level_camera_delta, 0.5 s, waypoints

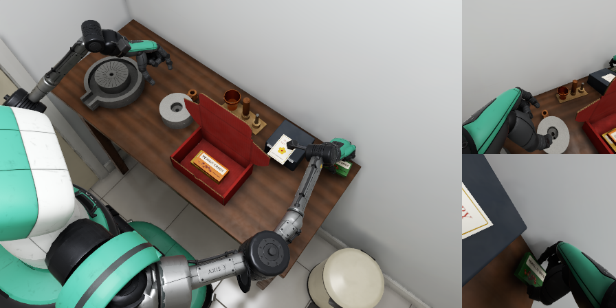R 344 1020 469, 32 93 -19, 52 -1 86, 30, tips 15 15 124, 16 76 125, 7 44 70, -10 40 61, -21 39 56. L -212 840 682, 33 91 -27, -63 0 -77, 39, tips 15 -9 125, 15 -84 126, 6 -43 74, -10 -40 66, -21 -39 59. Base. Camera 1882, 0 90 44, 100 0 0

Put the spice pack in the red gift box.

R454401470499479500485t501518498i502482497m500500496r500501496l500501496 L500500500500500500501i500500500m500500499r500500500l500500500 B500500500
